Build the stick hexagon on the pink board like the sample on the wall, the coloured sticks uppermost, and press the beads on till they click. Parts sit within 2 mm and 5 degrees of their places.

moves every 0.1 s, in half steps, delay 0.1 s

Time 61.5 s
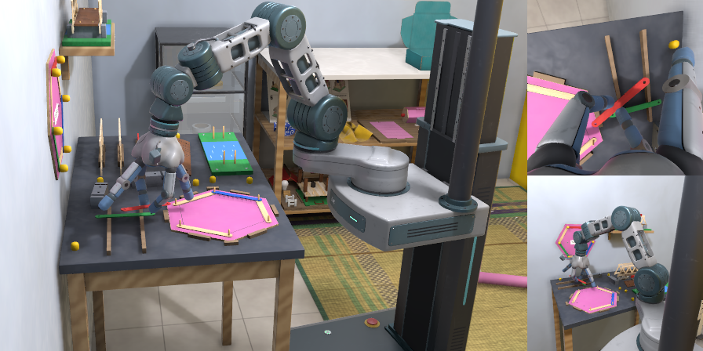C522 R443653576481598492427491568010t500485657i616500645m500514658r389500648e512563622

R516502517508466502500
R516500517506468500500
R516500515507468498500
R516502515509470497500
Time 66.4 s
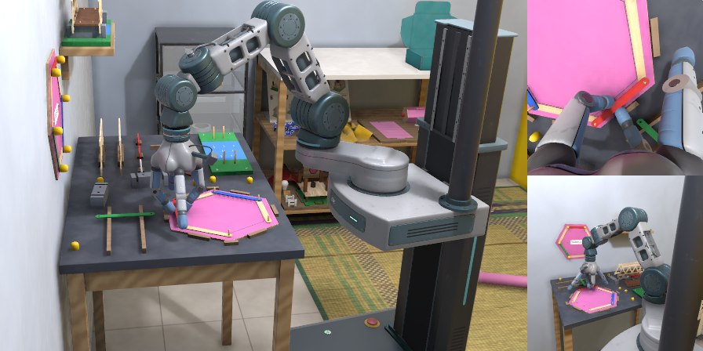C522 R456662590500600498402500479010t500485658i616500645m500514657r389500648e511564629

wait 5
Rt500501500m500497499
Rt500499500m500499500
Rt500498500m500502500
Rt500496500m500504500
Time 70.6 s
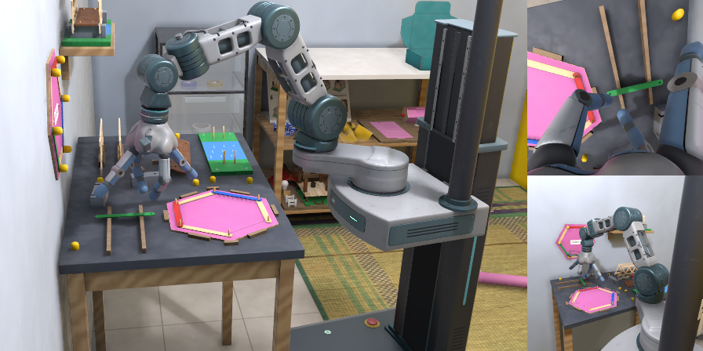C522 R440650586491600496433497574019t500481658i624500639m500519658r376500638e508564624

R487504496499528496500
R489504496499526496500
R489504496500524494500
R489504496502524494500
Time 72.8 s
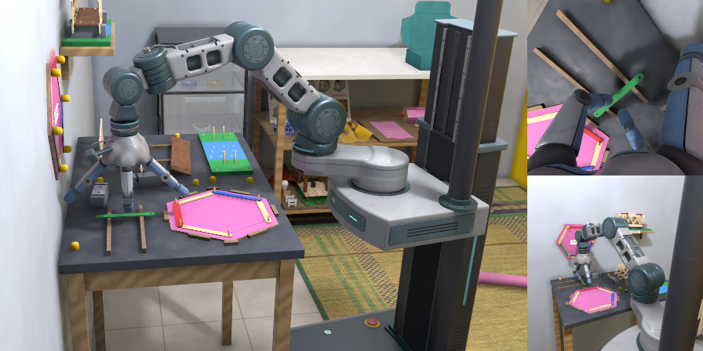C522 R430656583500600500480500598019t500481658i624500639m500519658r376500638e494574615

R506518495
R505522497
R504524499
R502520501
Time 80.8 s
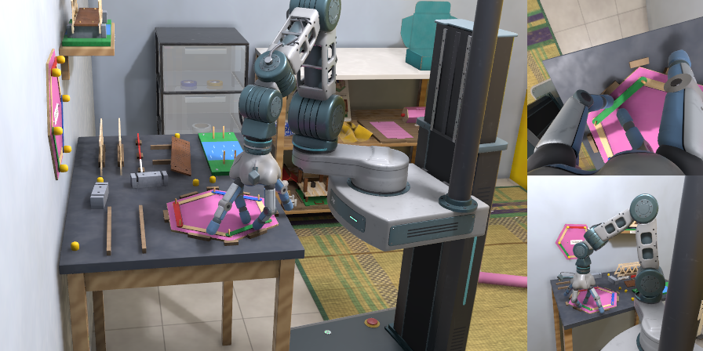C522 R498662576497600497433500574016t500483657i612500648m500517657r388500647e532555630

Ri509500493m500501500r492500494
Ri509500493r492500494
Rr494500495
Ri504500497r495500496
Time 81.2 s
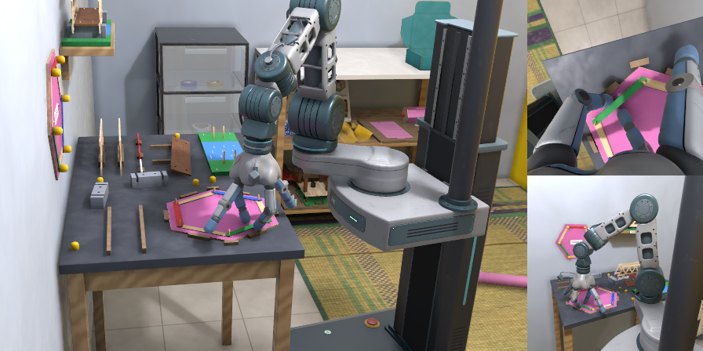C522 R498662576497600497433500574019t500481657i620500642m500518657r381500642e532555630

hold
R504496501
R504490501
R504480501
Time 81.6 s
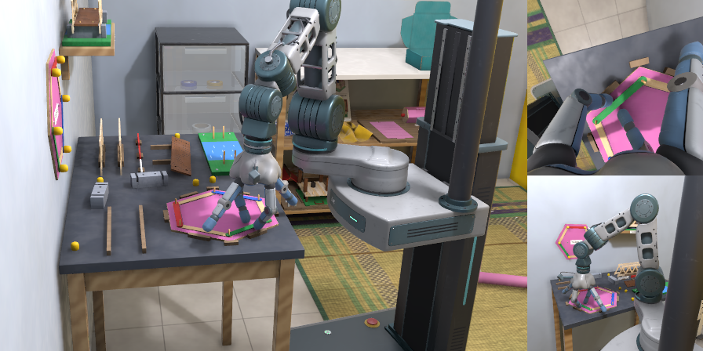C522 R498661576497600497433500574019t500481657i623500639m500519657r376500638e532555630

R502476501
R502476501
R502482501
R502490501
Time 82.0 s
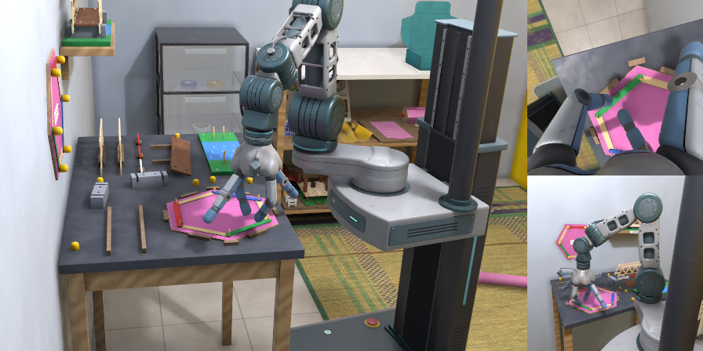C522 R499656576497600497433500574019t500481657i624500639m500519657r376500638e534554633

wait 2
Rm500501500
Rt500489504i496500503m500511504r504500504
Rt500465508i487500510m500535508r514500511
Rt500444504i477500515m500559504r524500516
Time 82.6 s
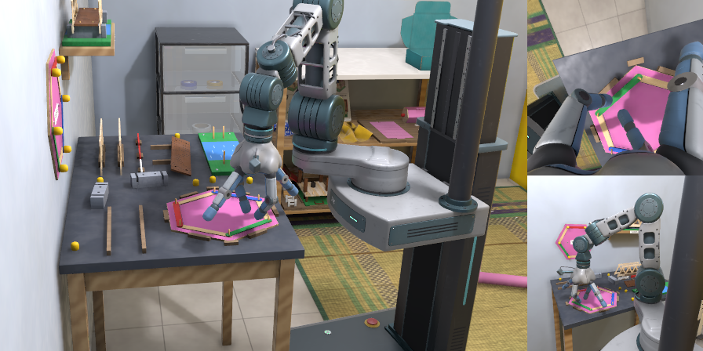C522 R498655576497600497433500574023t500479658i623500639m500521658r376500638e534554633

Rt500442498i474500516m500563497r526500516
Rt500457493m500546493r520500511
Rr511500505
hold
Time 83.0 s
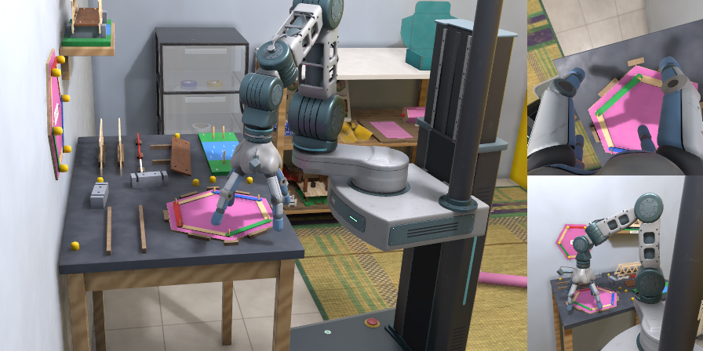C522 R498655576497600497433500574149t500415661i598500656m500583661r402500656e534554633

hold
Rt500503498i503500497m500503497r499500498
Rt500514503i495500501m500490503r508500502
Rt500537507i480500506m500480506r520500506
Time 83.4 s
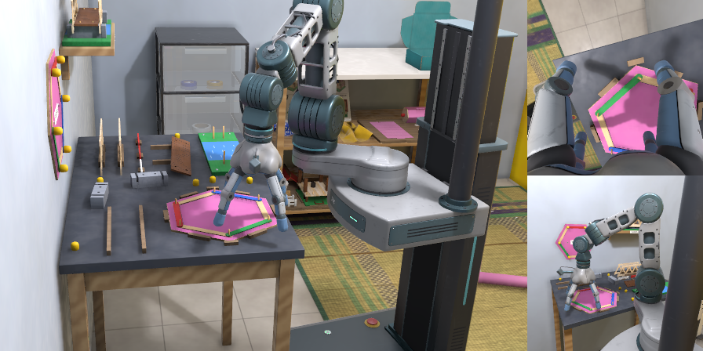C522 R498655576497600497433500574161t500407658i594500657m500593658r407500657e534554633

Rt500537505i480500506m500480506r520500506
Rt500537501i479500505m500479504r521500504
Rt500535496i479500503m500479503r521500503
Rt500529496i479500503m500479502r521500502
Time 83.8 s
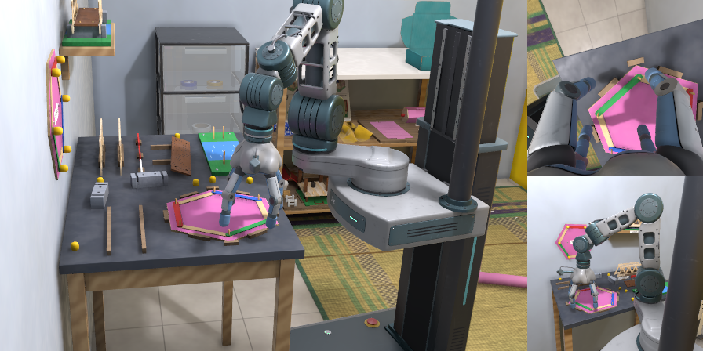C522 R498655576497600497433500574107t500447663i576500662m500573663r426500663e534554633

Rt500525495i479500501m500479500r521500500
Rt500514497i479500500m500479499r521500499
Ri479500499m500479498r521500498
Ri480500497m500480496r520500496
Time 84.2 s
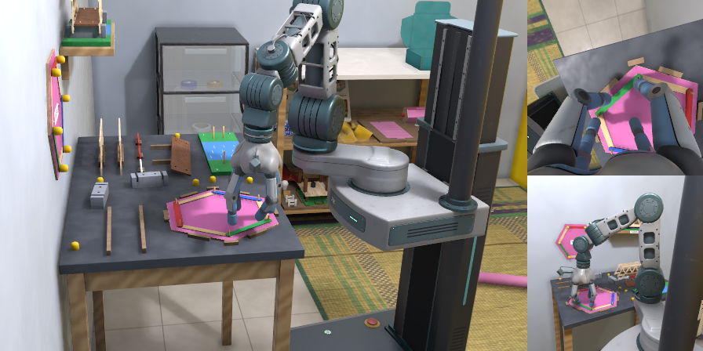C522 R498655576497600497433500574050t500480658i552500665m500549664r450500664e534554633

Ri480500496m500480496r520500496
Ri483500496m500485496r519500495
R503494505i487500495m500489496r519500493
R503480509i491500496r518500492
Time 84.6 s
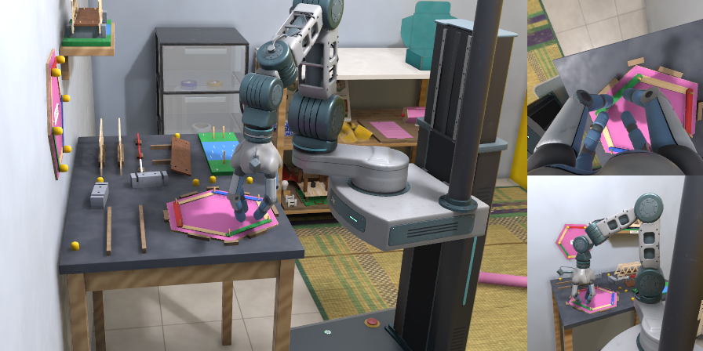C522 R498655576497600497433500574025t500482658i529500661m500526661r473500660e534554633

R503472524499504502500r518500491
R505470545498510508500r517500490
R506476567493514515500r516500489
R508482576492518520500r516500488
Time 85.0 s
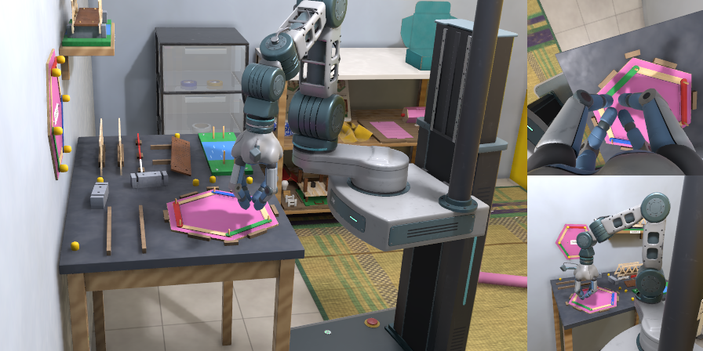C522 R499650581494600496435499576019t500482658i520500658m500520658r495500650e537554640

R508492582491524522500r515500488e533502590
R509498586493528521500r514500487e528502584
R509498593495530515500r513500486e532502571
R508500590498532506500r511500487e540500554
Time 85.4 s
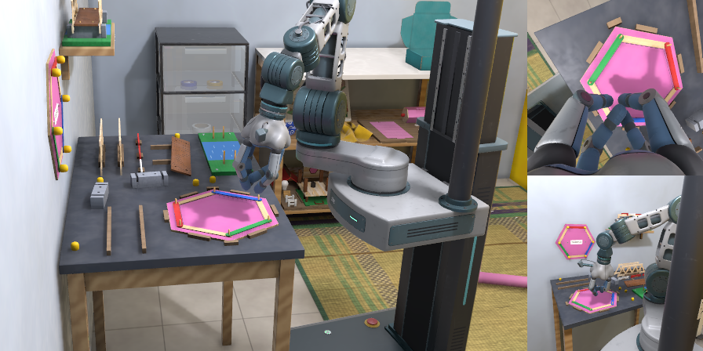C522 R499648598478597492449495586019t500482658i520500658m500520658r512500637e546555661

R506500594500536500500r508500489e547496538
R505500598499536497500r505500491e554494527
R505504598498534499500r503500492e562494522
R505506600496532501500r502500492e565494514
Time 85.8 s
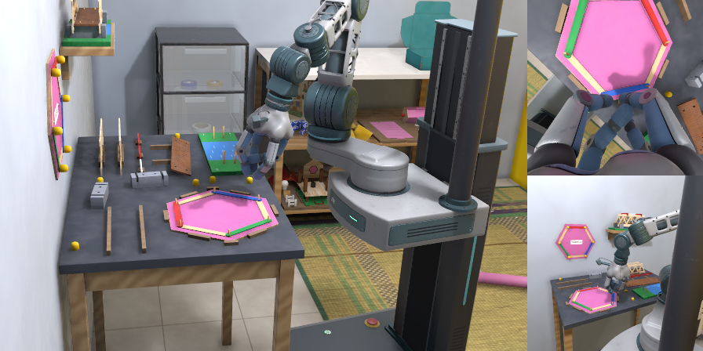C522 R500648617475597497471496596019t500482658i522500658m500520658r522500625e557555673

R504508594495530503500r502500493e561496504
R504512583494524505500r502500493e551496499
R503520566496518505500r501500493e532498491
R498528547497512503500r501500493e510498482
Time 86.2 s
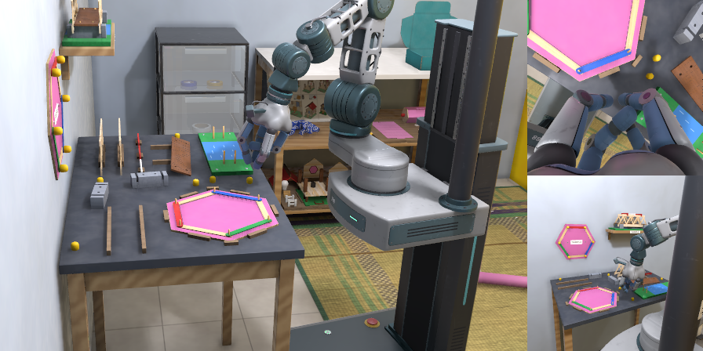C522 R501649636473596499492499600019t500482658i521500658m500520658r524500616e571554677

R497528529499506502500r500500494e492498479
R498524512r500500494e481498480
R499516504r500500494e480498483
R500508500r500500494
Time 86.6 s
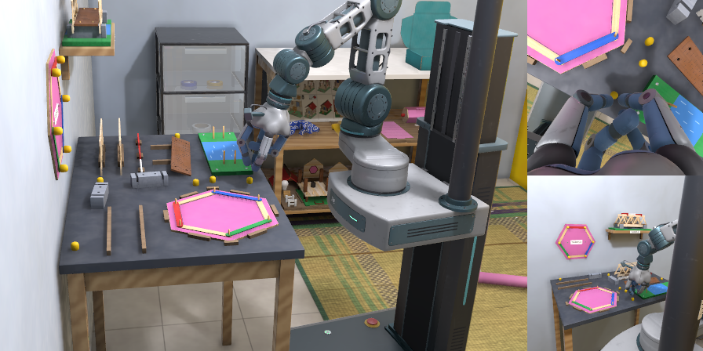C522 R500654643471596499498500600019t500482658i520500658m500520658r525500609e574554675

Rr499500494
Rr499500494
R502502501r499500495
hold
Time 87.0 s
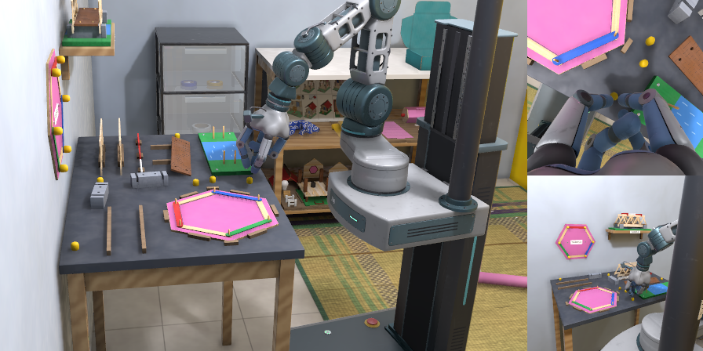C522 R500655643471596499498500600019t500482658i520500658m500520658r524500601e573554674

hold
hold
R501504498
R497508497502502501500
R495516496504502501500
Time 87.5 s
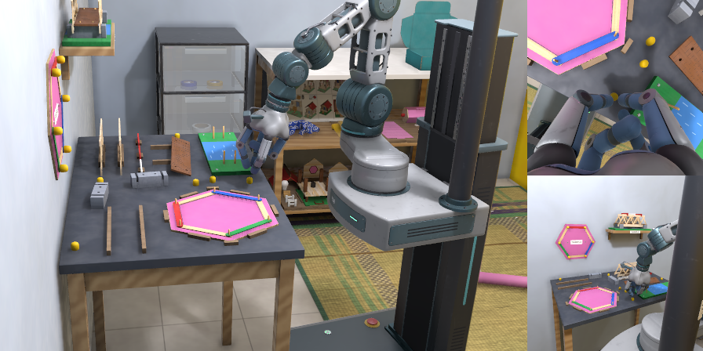C522 R500656643471596500498500600019t500482658i520500658m500520658r524500598e573554674

R495522496504502501500
R495524496504500501500
R495522496504500501500
R495520496
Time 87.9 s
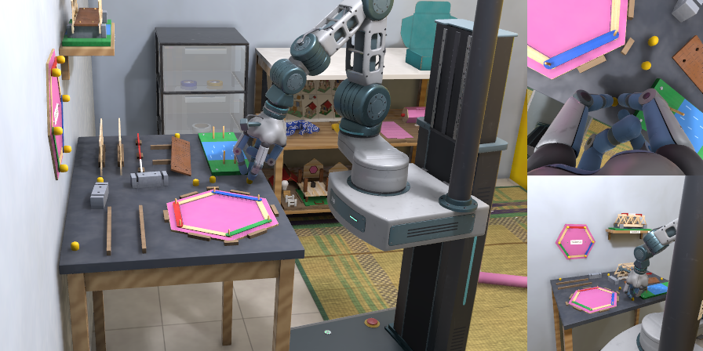C522 R498660642471596503498497600019t500482658i520500658m500520658r524500598e568554671

R498516499
R499510502
R502506501
hold
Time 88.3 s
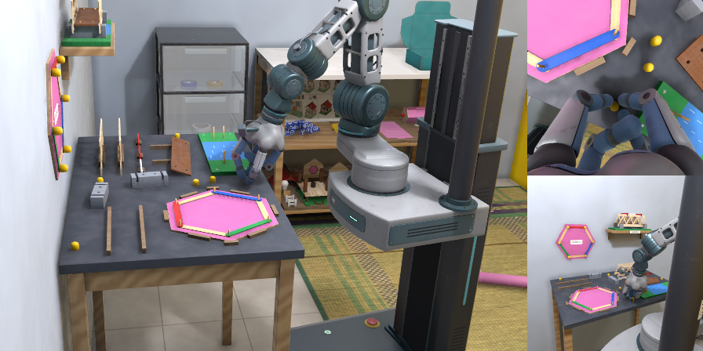C522 R497662642470595503499496600019t500482658i520500658m500520658r524500598e565554669

hold
hold
R502502501
hold
hold
R502502501
hold
hold
hold
R502502501
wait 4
Rt500499499
hold
Rt500499500
hold
Rt500500501
